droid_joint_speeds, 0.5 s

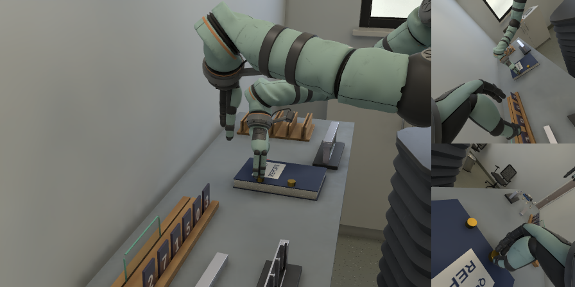R joints 30 37 -32 83 100 -81 -35, 451 -174 47, 1 1 -100, 15 99 1, 7, tips 11 28 104, 18 46 104, 4 49 105. L joints 70 49 -51 72 135 -92 -27, 533 158 283, 0 0 -100, -4 100 0, 55, tips 12 -5 104, 18 -73 105, 4 -73 105. Torso joints 370. Base. Camera 535 1004 571, 2 -93 -35, -100 -3 1

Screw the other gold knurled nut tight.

[-0.17, 0.04, 0.02, 0.29, -0.54, 0.33, 0.70, 0.91, 0.005, 0.004, 0.000, 0.000, 0.005, 0.000, 0.000, 0.000, 0.000, 0.00, 0.00, 0.00, 0.00, 0.00, 0.00, 0.00, 0.31, 0.000, 0.000, 0.000, 0.000, 0.000, 0.000, 0.000, 0.000, 0.000, 0.000, 0.000, 0.000, 0.000]
